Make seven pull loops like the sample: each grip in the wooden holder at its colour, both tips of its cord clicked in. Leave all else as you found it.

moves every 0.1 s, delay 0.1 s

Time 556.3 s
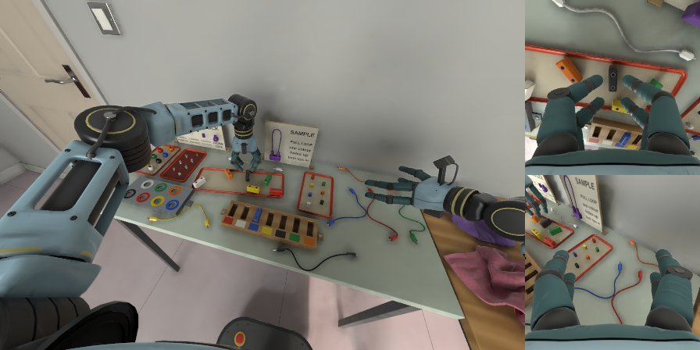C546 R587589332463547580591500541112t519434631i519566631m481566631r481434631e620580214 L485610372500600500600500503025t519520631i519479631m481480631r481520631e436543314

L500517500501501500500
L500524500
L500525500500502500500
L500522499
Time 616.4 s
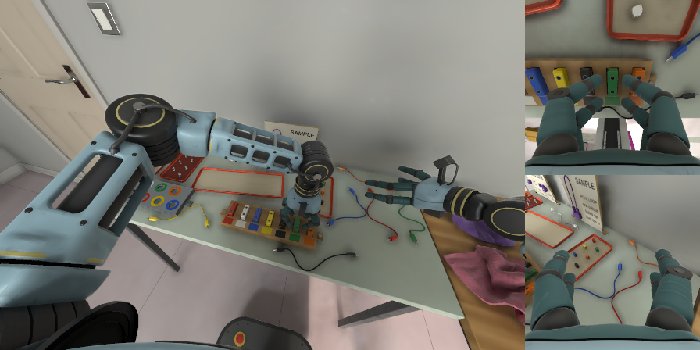C545 R587590333463547580591500542112t519434631i519566631m481566631r481434631e621581216 L526612317500600499596500473025t519520631i519479631m481479631r481521631e452539314

L499459499
L499471499e499485495
hold
hold
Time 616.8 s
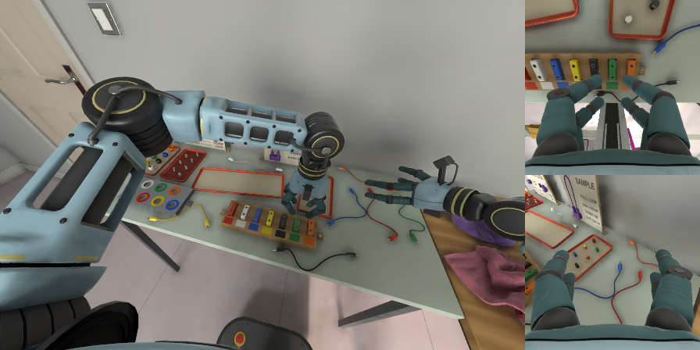C545 R587590333463547580591500542112t519434631i519566631m481566631r481434631e621581216 L526598317500600499596500473026t519521631i519479631m481480631r481521631e450533312

hold
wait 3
Lt500502501i500498501m500497501r500502501
Lt500513503i500487503m500487503r500513503
Lt500527503i500471503m500470503r500529503
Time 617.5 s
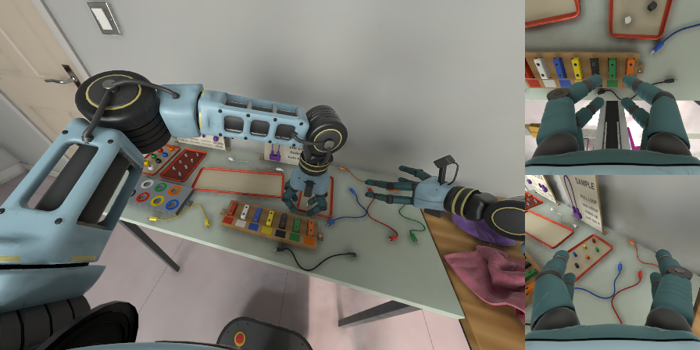C546 R587589332463547580591500541112t519434631i519566631m481566631r481434631e620580214 L526595316500600499596500472026t519521631i519479631m481479631r481521631e450530311

Lt500536500i500462500m500461500r500538500
Lt500533497i500466497m500466497r500534497
hold
Li500489498
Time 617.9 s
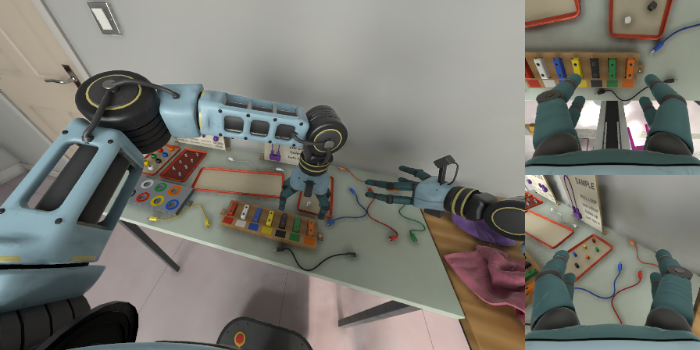C546 R587589332463547580591500541112t519434631i519566631m481566631r481434631e620580214 L526595316500600499596500472096t519557633i519445633m481444634r481555634e450530311

hold
hold
L500500498500499500500
L503502494497498498500m500499500
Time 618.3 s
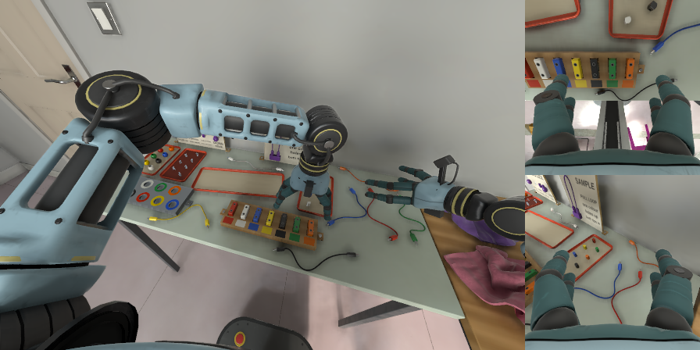C546 R587589332463547580591500541112t519434631i519566631m481566631r481434631e620580214 L526595316500600499596500472112t519566631i519434631m481435631r481565631e450530311

L508504485492496495500
L515506473485492491500
L523504461477487486500e495526508
L531500451468482483500e493537510
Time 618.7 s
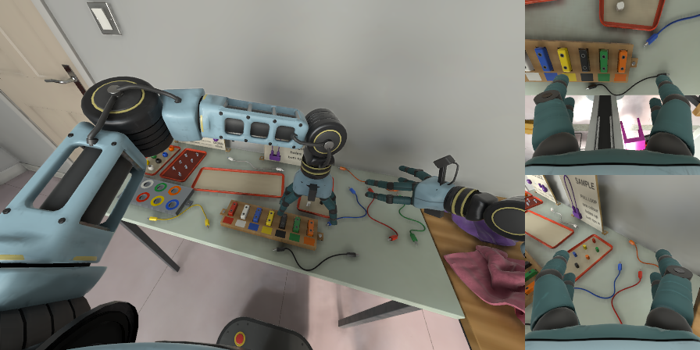C546 R587589332463547580591500541112t519434631i519566631m481566631r481434631e620580214 L529596311506599489597492478112t519566631i519434631m481434631r481565631e450532312

L536491444459477481500e492547510
L539479443450472481500e489555508
L540465447442467482500e484562504
L538452459433462485500e482567500
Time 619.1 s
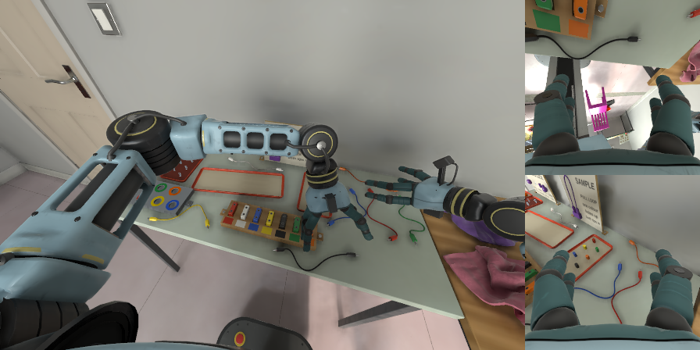C545 R587591333463547580591500542112t519434631i519566631m481566631r481434631e621581216 L542593293533581452594470514112t519566631i519434631m481434631r481566631e448546315

L532444476424458490500e477574493
L525442497416457496500e473579485
L515444520407457502500e471580476
L503449548396459506500e466579466
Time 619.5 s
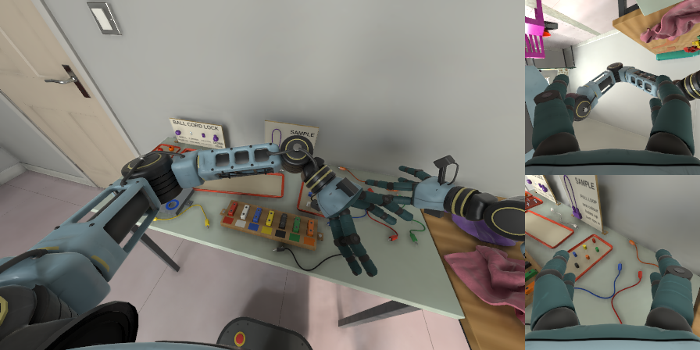C546 R587589332463547580591500541112t519434631i519566631m481566631r481434631e620580214 L553572284568523431571499570112t519566631i519434631m481434631r481566631e442567314

L484455590384458505500e458573458
L459468634378457500500e451560454
L432489660383457495500e449543455
L412514659395459492500
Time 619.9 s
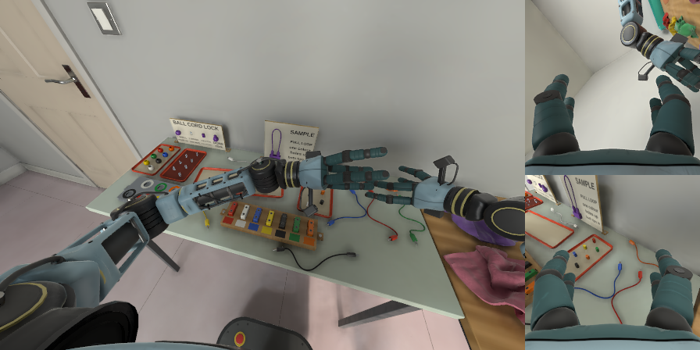C546 R587589332463547580591500541112t519434631i519566631m481566631r481434631e620580214 L549556316593466484538585538112t519566631i519434631m481434631r481566631e429589303

L401535638407463493500e454515464
L399549607417468494500e458507468
L404557575425475496500e462502471
L413558545432481497500e467500473
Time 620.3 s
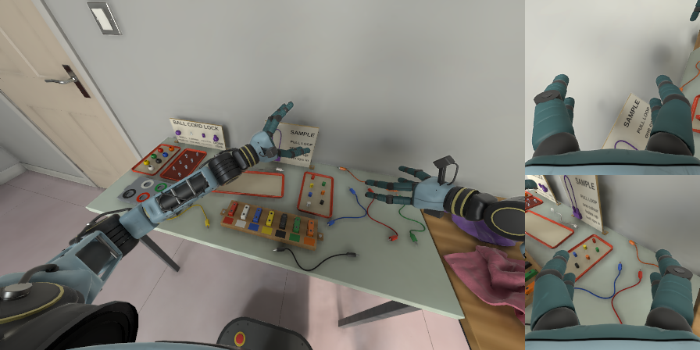C546 R587589332463547580591500541112t519434631i519566631m481566631r481434631e621580214 L518566362582482554544580459112t519566631i519434631m481434631r481566631e413594292

L425553520438487497500e471497476
L438545500445492498500e474495479
L450536487452495498500e477492482
L461527479460498499500e480491485
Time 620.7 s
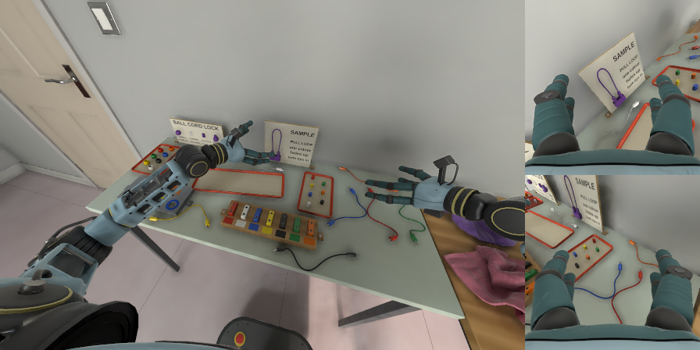C546 R587589332463547580591500541112t519434631i519566631m481566631r481434631e621580214 L494584369574523564554537424112t519566631i519434631m481434631r481566631e402593284

L470519476467500499500e484491488
L478513477474502500500e487492491
L485508481481502500500e491493495
L491505487488502500500e494495497
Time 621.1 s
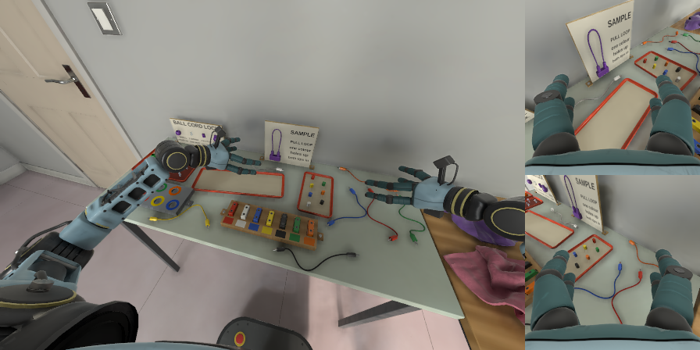C546 R587589332463547580591500541112t519434631i519566631m481566631r481434631e621580214 L484591362574543552555506416112t519566631i519434631m481434631r481566631e396590279

Le497498499
hold
hold
L499500499
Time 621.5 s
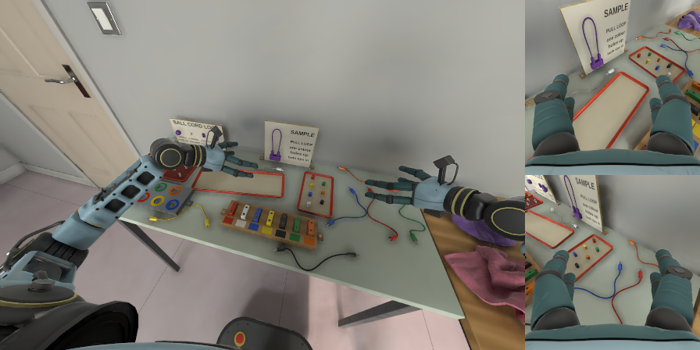C546 R587589332463547580591500541112t519434631i519566631m481566631r481434631e621580214 L482591360575547547553500415112t519566631i519434631m481434631r481566631e394589278

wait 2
Le506509498
Le517522497
L501501499e528534496
Le537539495
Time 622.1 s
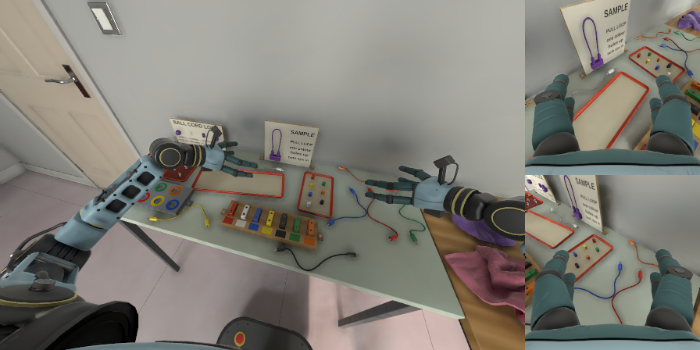C546 R587589332463547580591500541112t519434631i519566631m481566631r481434631e621580214 L482591360575547547553500415112t519566631i519434631m481434631r481566631e396591278

Le542538495
Le546535495
Le542528497
hold
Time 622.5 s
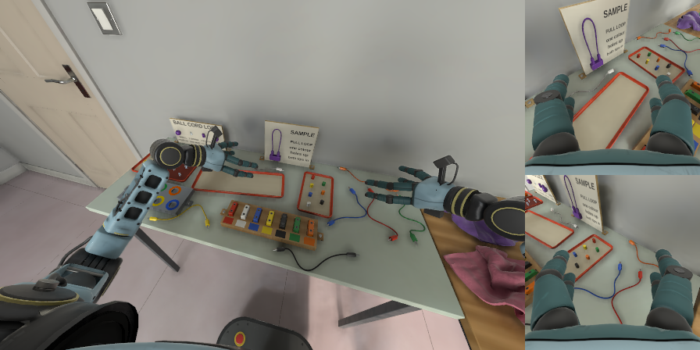C546 R587589332463547580591500541112t519434631i519566631m481566631r481434631e621580214 L482591360575547547553500415112t519566631i519434631m481434631r481566631e408604276

hold
L499500499
hold
hold
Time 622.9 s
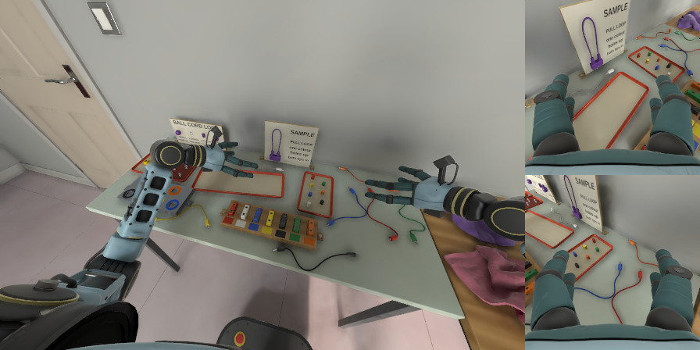C546 R587589332463547580591500541112t519434631i519566631m481566631r481434631e621580214 L482591360575547547553500415112t519566631i519434631m481434631r481566631e415608276

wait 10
Re498504501
Re491519504
Re481537508
Re472548513
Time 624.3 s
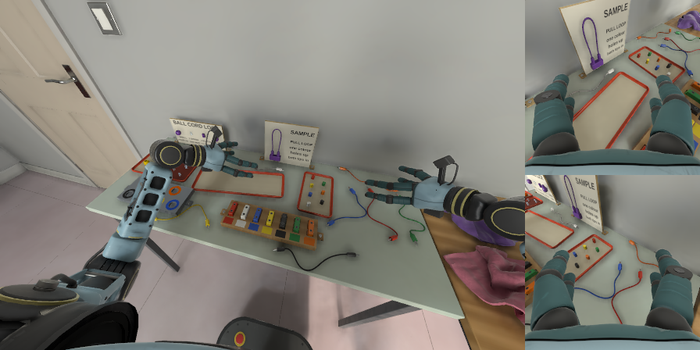C546 R587589332463547580591500541112t519434631i519566631m481566631r481434631e620582215 L482591360575547547553500416112t519566631i519434631m481434631r481566631e415608276

Re465551517
Re461548520
Re458544523
Re456540526
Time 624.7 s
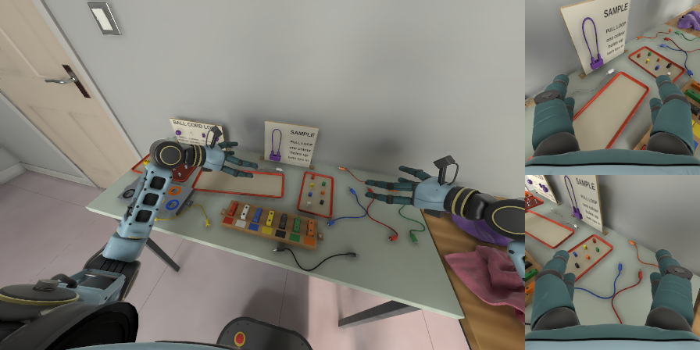C546 R587589332463547580591500542112t519434631i519566631m481566631r481434631e610597219 L482591360575547547554500416112t519566631i519434631m481434631r481566631e415608276

Re456534527
hold
Re482511512
hold
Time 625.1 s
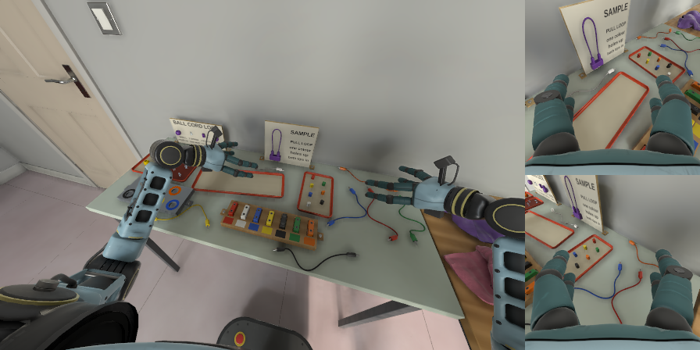C546 R587589332463547580591500542112t519434631i519566631m481566631r481434631e596609227 L482591360575547547554500416112t519566631i519434631m481434631r481566631e415608276

hold
hold
R501502498497502501500t500503500i500497500m500497500r500503500
R502503498493504502500t500512500i500488500m500488500r500512500
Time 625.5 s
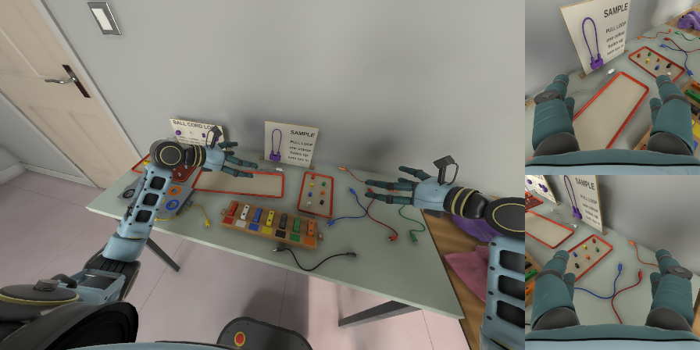C546 R587589332463547580591500541112t519434631i519566631m481566631r481434631e595610229 L482591360575547547553500416112t519566631i519434631m481434631r481566631e415608276

R504506497487507503500t500512500
R506507496483510504500t500511500i500489500m500489500r500511500
R507508495481512505500t500511500i500489500m500490500r500510500
R507509495480514505500t500511497i500489499m500489499r500511499
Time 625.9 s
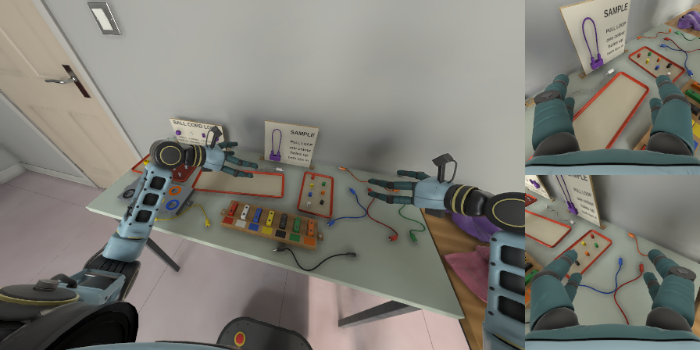C546 R588590332466553577593506537094t519445631i519556632m481556632r481444632e597608230 L482591360575547547553500416112t519566631i519434631m481434631r481566631e415608276

R507509495480514504500t500511491i500489494m500489494r500511494
R507509494481515503500t500515484i500489488m500489488r500511488
R508509494481516503500t500515483i500484482m500484482r500516482
R508509493482517503500t500512488i500486485m500486485r500514485
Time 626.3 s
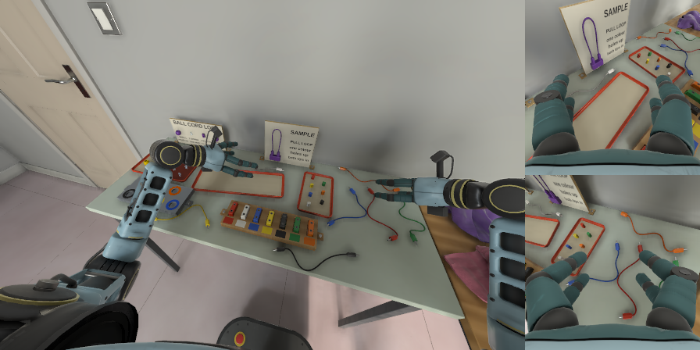C546 R591594330475570567597518517063t519462623i519541627m481541627r481459627e600605235 L482591360575547547554500416112t519566631i519434631m481434631r481566631e415608276

R508509493482517502500t500509492i500489488m500489488r500511488
R508509493483517501500t500508496i500491493m500491493r500509493e510487512
R507509493483518501500t500509498i500492496m500492496r500508496e517481508
R508510492483518500500t500506499i500491498m500490498r500510498e522476504
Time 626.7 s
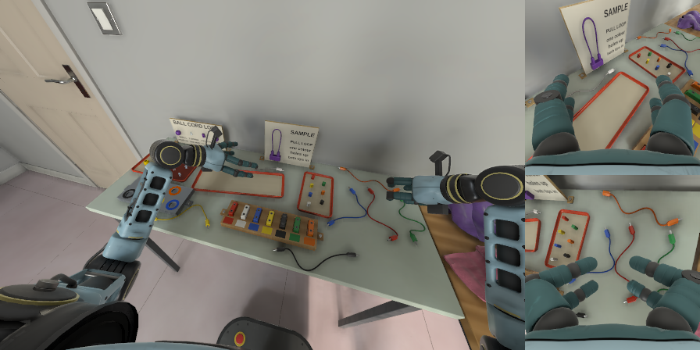C546 R594597327485582555597522494033t519477610i519526611m481526611r481474611e602602239 L482591360575547547554500416112t519566631i519434631m481434631r481566631e415608276

R508510491484519499500t500505500i500494499m500494499r500506499e524473502
R509510491485519498500t500504500i500495500m500495500r500505500e522473502
R509511490486520498500t500501500i500498499m500498499r500502499e520473502
R509511490486520498500t500504497i500493496m500493496r500507496e518473503
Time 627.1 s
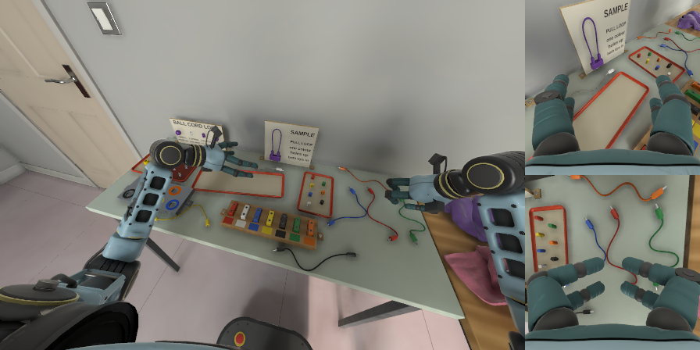C546 R597600325496591541593518469018t519484609i519518609m481518609r481482609e609594240 L482591360575547547554500416112t519566631i519434631m481434631r481566631e415608276

R510513489486521497500t500502499i500498499m500498499r500502499e515475503
R510516487487520496500t500504498i500494497m500494497r500506497e510482503
R512525484488519495500t500500501i500500501m500500501r500500501e506492497
R513533482490516495500t500498502i500501502m500501502r500499502
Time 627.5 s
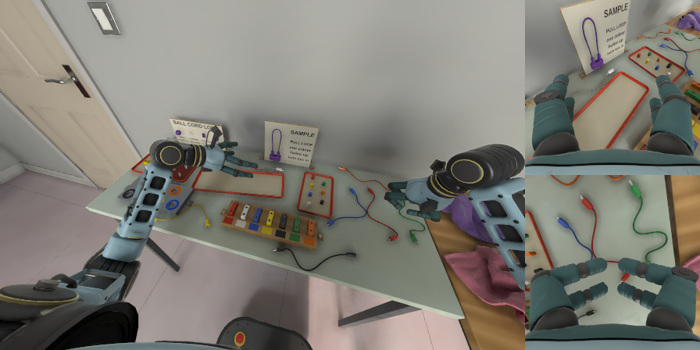C546 R600605321507596526584509446011t519487607i519514607m481514607r481486607e614586241 L482591360575547547554500416112t519566631i519434631m481434631r481566631e415608276

R513536483494511497500
R511533485
R507522490
hold
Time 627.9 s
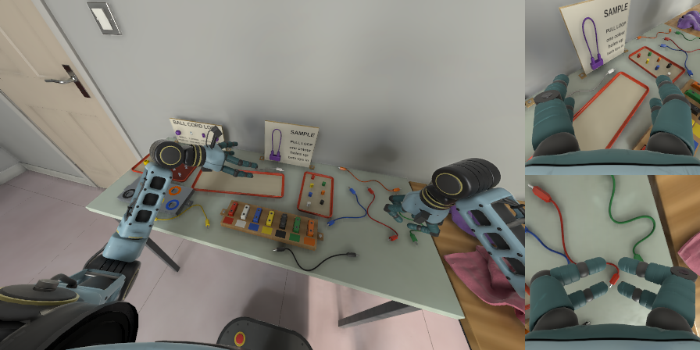C546 R605615316514598516575500434013t519485609i519514609m481514609r481486609e615586237 L482591360575547547553500415112t519566631i519434631m481434631r481566631e415608276

hold
hold
hold
R500509499
R501518499
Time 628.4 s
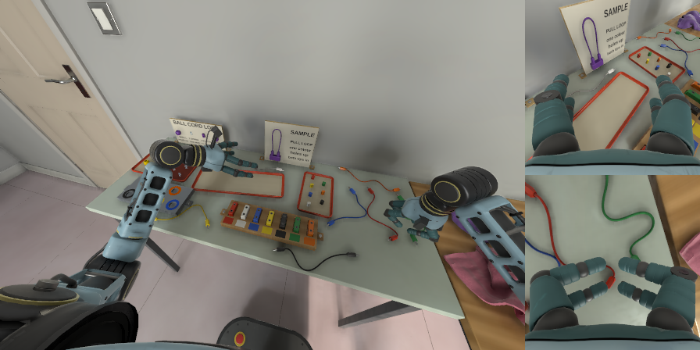C546 R605618315514598516575500434013t519485609i519514609m481514609r481486609e616587235 L482591360575547547553500416112t519566631i519434631m481434631r481566631e415608276

R502525499
R502526499
R501522499
R500517499
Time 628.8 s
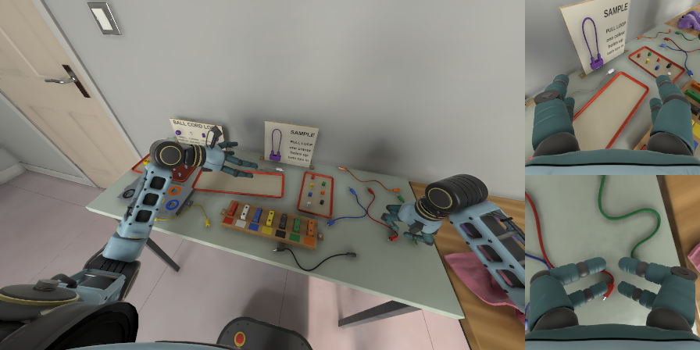C546 R606624315514598516575500434013t519485609i519514609m481514609r481486609e615588233 L482591360575547547553500416112t519566631i519434631m481434631r481566631e415608276

hold
R499505499
hold
hold
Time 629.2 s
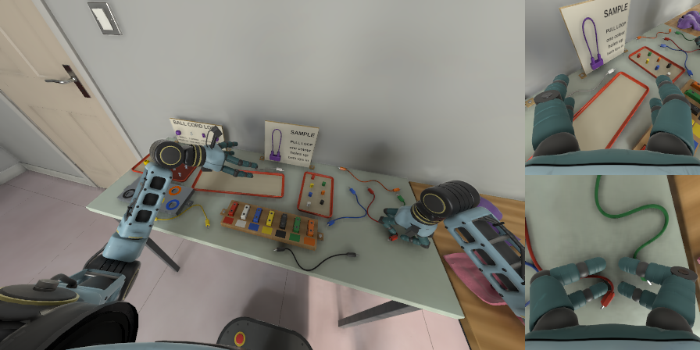C545 R607628316514598516575500434013t519485609i519514609m481514608r481486608e616589234 L483591360574547548554500416112t519566631i519434631m481434631r481566631e416608276

Rt500505500i500495500m500496501r500504501
hold
Rt500505500i500495500m500496501r500504501
Rt500505500i500495500m500496501r500504501
Rt500505500i500495500m500496501r500504501
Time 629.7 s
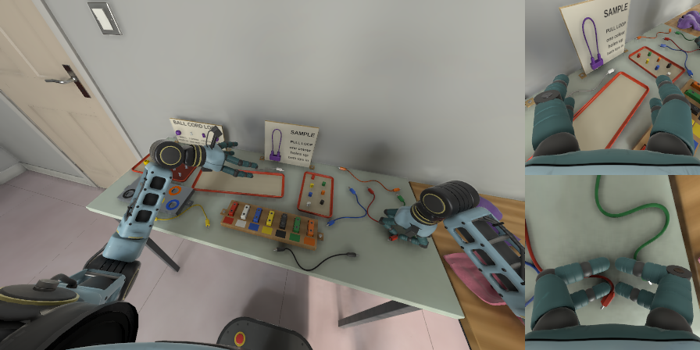C545 R607628315514598516575500434004t519490609i519510609m481510608r481490608e616589234 L483591360574547548554500416112t519566631i519434631m481434631r481566631e416608276

Rt500505500i500495500m500496501r500504501
R500500500t500505500i500495500m500496501r500504501
R500496500t500506500i500495500m500496501r500504501
R500491500t500506499i500494499m500495500r500505500
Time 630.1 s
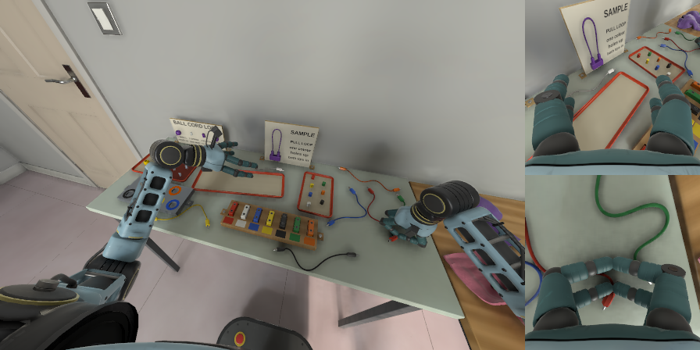C545 R607628315514598516575500434000t519494610i519507610m481507609r481493609e616589234 L483591360574547548554500416112t519566631i519434631m481434631r481566631e416608276

R500485499t500505498i500493498m500494499r500506499
R500483499m500493498r500507498
R500484499t500507494i500491493m500493494r500507494
R499489499t500511490i500485486m500486487r500514487
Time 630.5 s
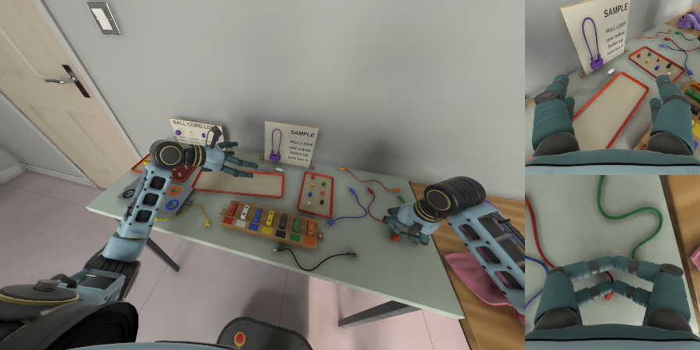C546 R606624315514598516575500434000t519496612i519507613m481507612r481493612e615588233 L482591360575547547553500416112t519566631i519434631m481434631r481566631e415608276

Rt500515485i500479478m500481479r500520479
Rt500516484i500478476m500480478r500521478
Ri500478477m500480479
Rt500515486r500520479
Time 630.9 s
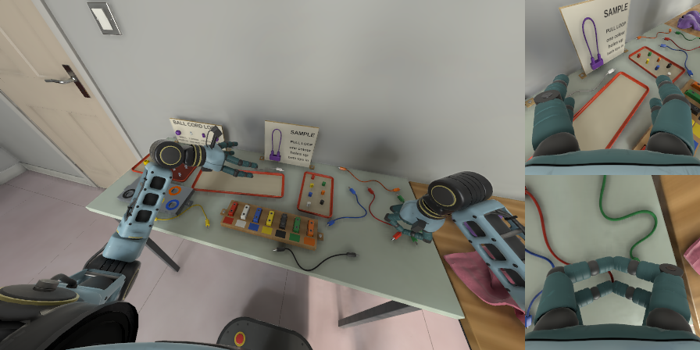C546 R606621315514598516575500434000t519497610i519506611m481505610r481495611e615588234 L482591360575547547553500416112t519566631i519434631m481434631r481566631e415608276

hold
hold
hold
hold
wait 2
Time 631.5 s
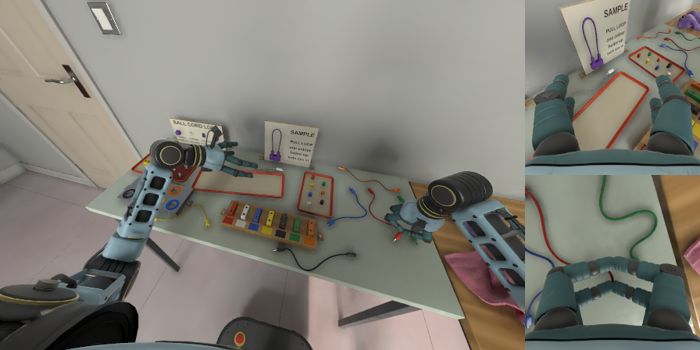C546 R606621315514598516575500434000t519497610i519506611m481505610r481495611e615588234 L482591360575547547553500416112t519566631i519434631m481434631r481566631e415608276

hold
hold
R499487500501496501500 Lt500498500i500503500m500503500r500497500
R499473503502491502500 Lt500488500i500512500m500512500r500488500
R498460512504486504500 Lt500488500r500488500
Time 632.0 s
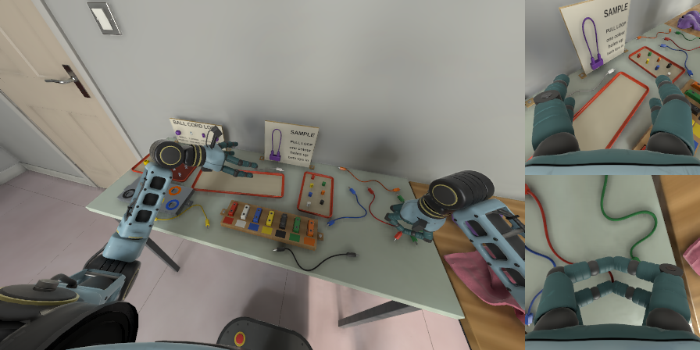C546 R606619315513598517576501435000t519497610i519506611m481505610r481495611e615588234 L482591360575547547553500416112t519565631i519435632m481435631r481564631e415608276

R496454524506482505500 Lt500489500i500510500m500511500r500488500
R495454537507479506500 Lt500489500i500510500m500511500r500489500
R494456547508478505500 Lt500489497i500510499m500511499r500489497
R494458552509479505500 Lt500489492i500510497m500511495r500489492
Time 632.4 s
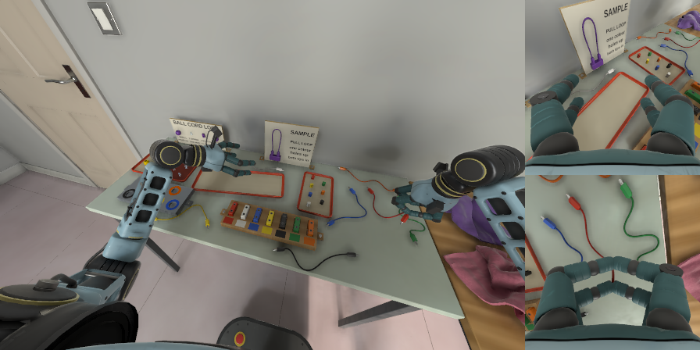C546 R605605323503597524588509452000t519497610i519506611m481505610r481495611e615584240 L482591360575547547554500416084t519549631i519449632m481450632r481549631e415608276

R494458555510479504500 Lt500485485i500510491m500511488r500486486
R494459555511479503500 Lt500485483i500515484m500516482r500484483
R494458555512480503500 Lt500488487i500515483m500514484r500487486
R494458553512480502500 Lt500491491i500512486m500511488r500491490
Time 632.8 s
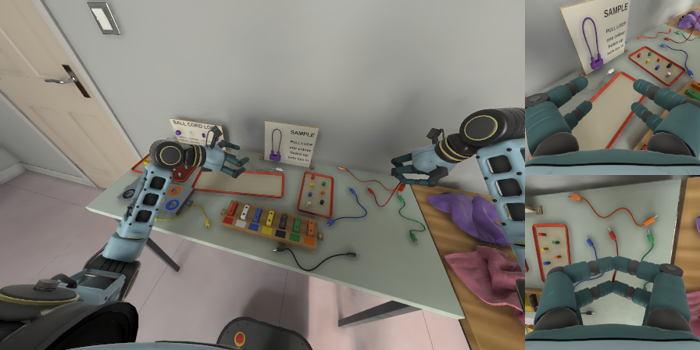C546 R603591342491594533596517476000t519497610i519506611m481505610r481495611e611579255 L482591360575547547554500416050t519530615i519464621m481466619r481532617e415608276

R495457549513481502500 Lt500492496i500509491m500509493r500492494
R495456537512482501500 Li500509495m500508496r500491497
R496455523512484501500 Lt500495499i500509497m500508498r500497498
R497455511511486500500 Lt500497500i500503499m500504499r500495499
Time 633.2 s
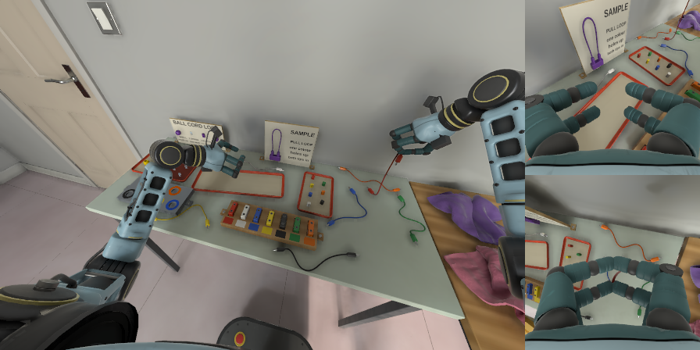C545 R601577358481589541598521500000t519497610i519506611m481505610r481495611e606568269 L483591360574547548554500416029t519521609i519476610m481477610r481522610e416608275

R497456503510488500500 Lt500499500i500501499m500501499r500499499
R495459500508490500500 Lt500498499i500503498m500503498r500495498
R492462498507491500500e500482502 Lt500499500i500501500m500501500r500500501
R486465497507492500500 Lt500498499i500503499m500503499r500498499
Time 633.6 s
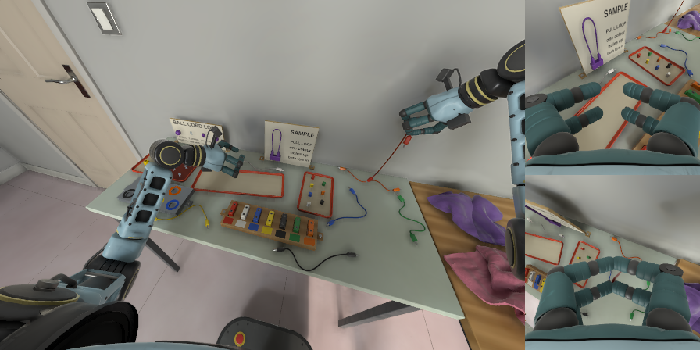C546 R599562359474584547597521516000t519497610i519506611m481505610r481495611e603561271 L482591360575547547554500416022t519519609i519480608m481481608r481519608e415608276

R481469496507492500500 Lt500500501i500501501m500500501r500500501
R474473495507492500500
R469477494506492500500
R462481493506493500500
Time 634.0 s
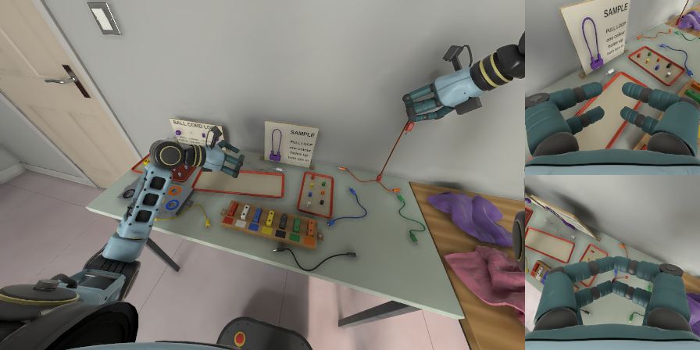C546 R594553358471581551595519525000t519497610i519506611m481505610r481495611e603557272 L482591360575547547553500416021t519518609i519481609m481482609r481518609e415608276

R457485492506493500500
R451489491507493500500
R447492491507492500500 L501501499
R444496491507492500500 L507502496501503498500
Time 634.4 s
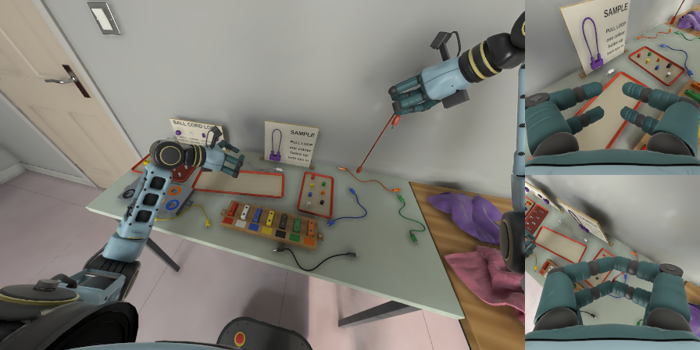C546 R578546356467577554593516534000t519497610i519506611m481505610r481495611e601559273 L482591360575547547553500415021t519518609i519481609m481481609r481518609e415608276

R444498490506492500500 L514503492501506495500
R443500490506492500500 L524504486502511491500
R444499490507493500500 L532505481503514488500
R444500490507493500500e488509506 L538506478505515485500
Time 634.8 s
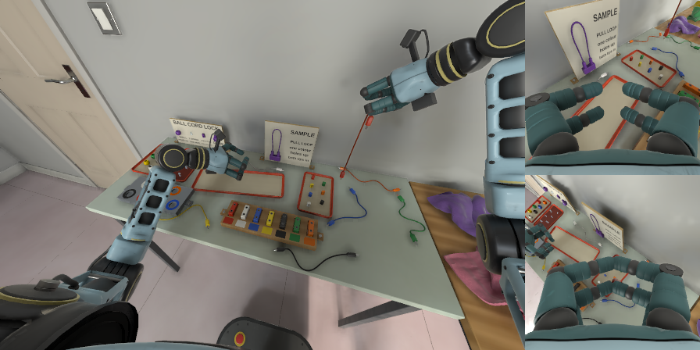C545 R561545354462573557589512544000t519497610i519506611m481505610r481495611e598564276 L488592357580542542547498412021t519518609i519481609m481481609r481518609e418609275

R445499490507493500500 L540507477506516484500
R447500490507493500500 L540507477506515483500
R450500490507493500500 L539507478506514482500
R455500491508493499500 L541506479507513482500
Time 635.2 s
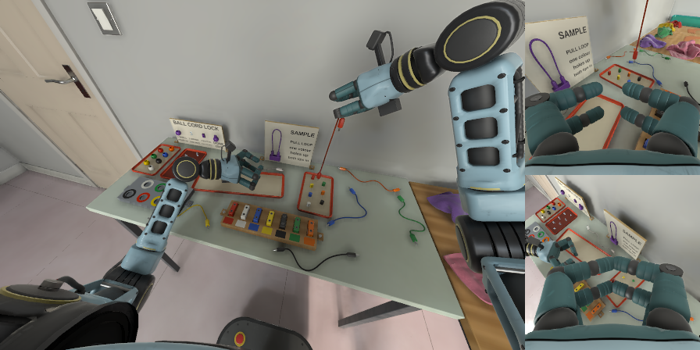C545 R542546351458569559586508551000t519497610i519506611m481505610r481495611e593567279 L501595350593524529531497405021t519518609i519481609m481481609r481518609e423615271

R461499492508493499500 L542506482507511484500
R468499493508493499500 L540504488505508488500e531508495
R474499494507494500500 L537503494503505492500
R480500495505496500500 L533501499
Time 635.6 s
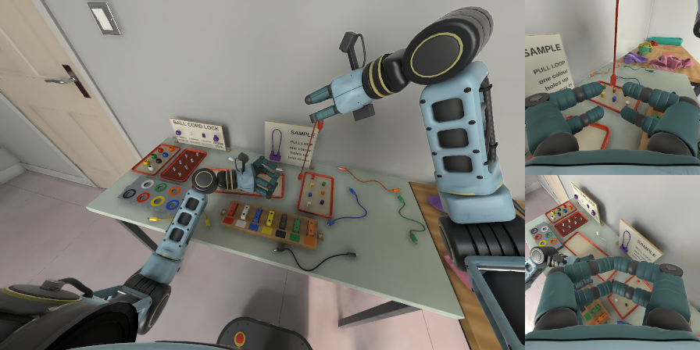C545 R531545352455564562582502558000t519497610i519506611m481505610r481495611e591569283 L516596348598506519519499402021t519518609i519481609m481481609r481518609e434618271

R486501497 L530501502
R492501498 L524501502
L518501502
L511500501
